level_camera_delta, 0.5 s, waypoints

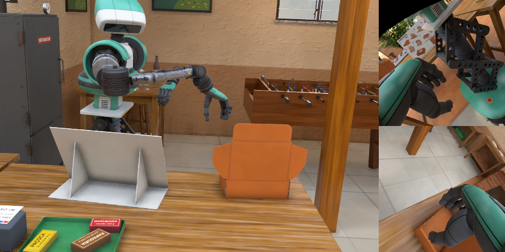R 123 403 1659, 2 100 -2, 87 -1 50, 59, tips 15 10 125, 21 84 125, 4 84 125, -13 84 121, -27 87 109. L -135 493 2308, -11 96 -25, 37 27 89, 38, tips 15 -21 124, 21 -73 126, 4 -74 125, -13 -74 122, -27 -76 110. Base. Camera 1461, 1 26 97, 100 -4 0

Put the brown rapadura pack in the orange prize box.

R458483370489548492504t500498500i500502500m500502500r500502500l500502500 L500500500500500500501t500500500i500501500l500500500 B500500500
